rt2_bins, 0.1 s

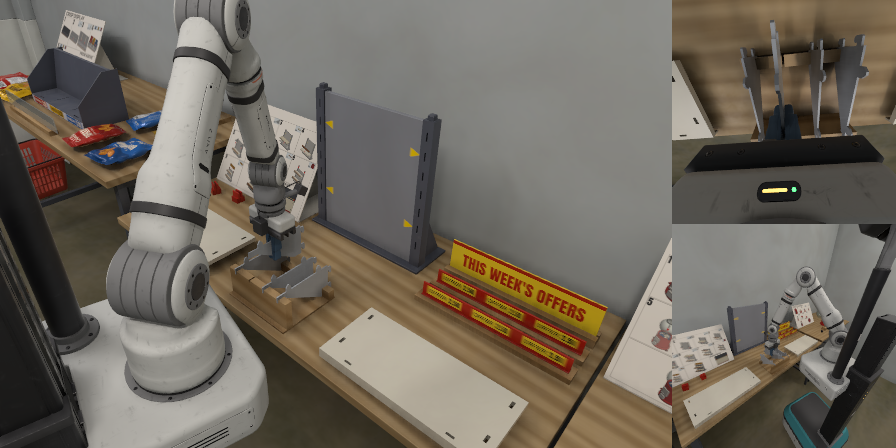R 370 290 110, 0 0 -100, 24 -97 0, 3. Base. Camera -27 -592 810, 46 71 -54, 84 -54 0

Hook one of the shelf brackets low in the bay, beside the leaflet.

0 143 142 135 128 128 128 255 128 128 128
